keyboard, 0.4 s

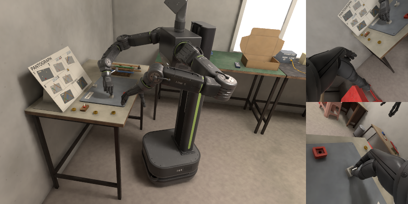R -241 661 1160, 0 100 0, 37 0 -93, 0, tips 13 31 104, 14 46 105, 5 37 59, -8 34 53, -18 34 47. L -59 506 805, 0 100 0, 97 0 -24, 81, tips 13 10 103, 18 -89 104, 3 -90 105, -11 -90 102, -24 -88 86. Base. Camera 699, 3 52 85, 100 -6 0

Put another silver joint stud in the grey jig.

R> thumb 0 1 -1
